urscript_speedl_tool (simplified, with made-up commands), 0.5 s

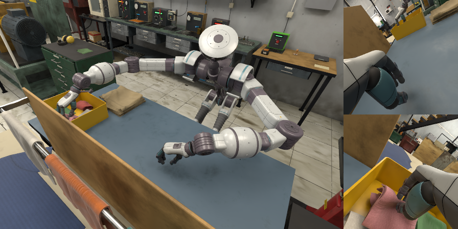R -627 748 898, -12 98 -17, -59 -21 -78, 6, tips 19 47 152, 30 73 154, 6 74 155. L 20 760 592, -20 98 5, 96 21 -20, 24, tips 22 -36 153, 30 -80 154, 6 -81 154. Base. Camera 825, 3 61 79, 100 -5 0

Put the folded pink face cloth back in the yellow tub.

right: speedl(in_tool([0.000, 0.052, 0.041, -0.05, 0.00, 0.01]), a=5)
right: rq_move(255)
right: set_thumb([0.000, 0.000, 0.000])
right: set_index([0.000, 0.000, 0.000])
right: set_middle([0.000, 0.000, 0.000])
left: speedl(in_tool([0.000, 0.000, 0.000, 0.00, 0.00, 0.00]), a=5)
left: rq_move(204)
left: set_thumb([0.000, 0.000, 0.000])
left: set_index([0.000, 0.000, 0.000])
left: set_middle([0.000, 0.000, 0.000])
set_base([0.000, 0.000, 0.000])
